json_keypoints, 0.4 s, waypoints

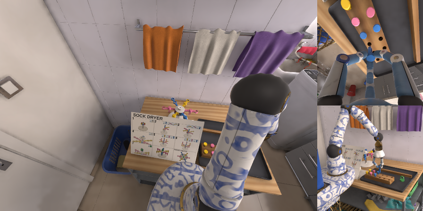R 335 -217 142, 1 1 -100, 52 -85 0, 18, tips 0 -16 146, 16 9 146, -15 8 146. Base. Camera 18 164 797, 66 11 -74, 17 -99 0
{"arm": {"points": [334.5, -217.9, 262.3, 325.1, -200.6, 142.4, 345.1, -233.3, 142.2], "thumb": [0.0, -16.0, 145.7], "index": [15.7, 9.3, 145.8], "middle": [-15.1, 8.3, 146.1]}, "base": [0.0, 0.0, 0.000]}

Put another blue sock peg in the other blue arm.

{"arm": {"points": [442.7, -120.6, 317.9, 436.7, -110.1, 197.9, 449.1, -130.2, 197.8], "thumb": [0.0, -6.9, 141.6], "index": [2.9, 2.6, 138.9], "middle": [-1.9, 1.0, 138.8]}}
